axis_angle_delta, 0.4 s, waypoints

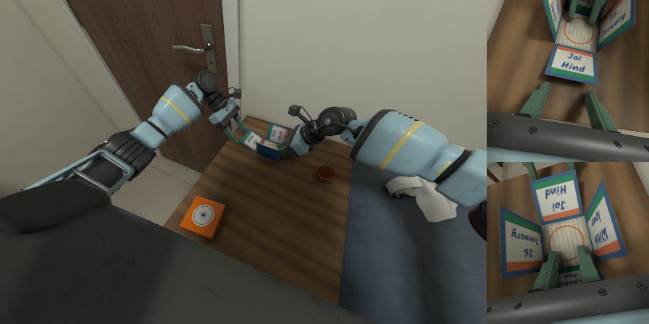R 608 47 17, 6 58 -81, 99 -11 0, 30. L 627 204 19, -6 -59 -80, -99 11 -1, 58. Base. Camera 206 27 447, 57 22 -80, 36 -93 0

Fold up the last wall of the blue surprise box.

right position: 0.0 0.0 -0.2; rotation: -0.94 0.33 0.09 0.3
left position: -0.1 -1.8 1.4; rotation: -0.98 0.21 0.00 3.3; gripper: 2.7
base: 0.0 0.0 0.0
